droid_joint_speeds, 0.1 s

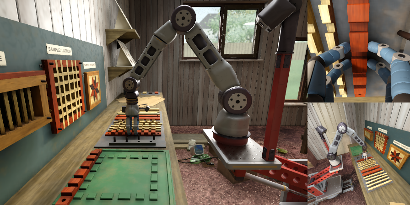R joints 9 30 115 0 35 -98, 776 -74 885, 0 0 -100, 0 100 0, 29, tips 18 -21 147, 18 23 147, -18 23 147, -18 -21 147. Torso joints 395. Camera 657 808 1245, 1 -97 -23, -100 -1 0

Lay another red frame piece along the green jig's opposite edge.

[0.00, -0.18, -0.05, 0.00, 0.23, 0.00, 0.91, 0.000, 0.035, -0.015, 0.000, -0.053, -0.019, 0.000, -0.055, -0.020, 0.000, 0.046, -0.014, 0.000]
